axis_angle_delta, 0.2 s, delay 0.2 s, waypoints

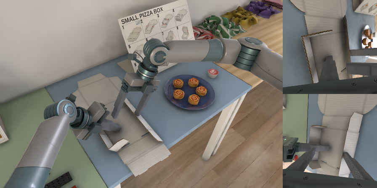R 650 85 811, 3 46 -89, -5 -89 -46, 101. L 653 131 756, -4 -65 -76, -5 -76 65, 0. Base. Camera 219 349 1421, 56 -43 -71, -60 -80 1

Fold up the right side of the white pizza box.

right position: -0.3 -5.9 2.4; rotation: -1.00 0.08 0.00 6.6; gripper: 10.0
left position: -0.1 -0.2 -1.1; rotation: 0.88 0.47 -0.12 0.7; gripper: 0.0
base: 0.0 0.0 0.0
